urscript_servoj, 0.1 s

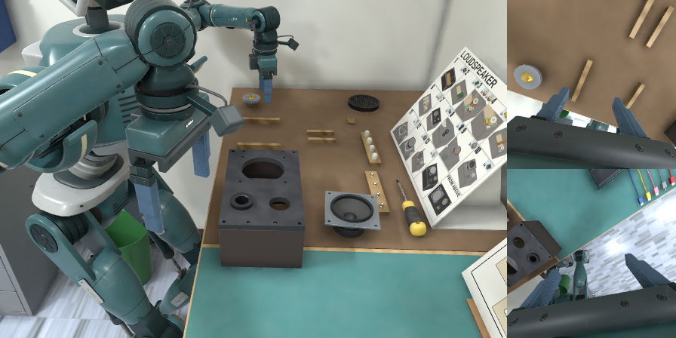R joints 123 63 -89 103 -66 115 -134, 382 -313 309, 0 0 -100, 0 -100 0, 110. L joints 100 113 -91 139 -86 98 56, 226 409 112, 1 -1 -100, 51 -86 2, 74. Torso joints 320. Base. Camera 638 -690 656, -31 76 -57, 93 38 0
servoj([2.1528, 1.0921, -1.5560, 1.8057, -1.1531, 2.0103, -2.3301]) # right
rq_move(0) # right
servoj([1.7519, 1.9786, -1.5925, 2.4199, -1.5053, 1.7037, 0.9807]) # left
rq_move(84) # left
set_torso([0.320])
set_base([0.000, 0.000, 0.0000])

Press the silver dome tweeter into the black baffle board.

servoj([2.1513, 1.0934, -1.5570, 1.8084, -1.1549, 2.0085, -2.3296]) # right
servoj([1.7486, 2.1584, -1.5932, 2.3778, -1.5469, 1.7220, 0.7561]) # left
set_base([0.000, 0.000, 0.0003])
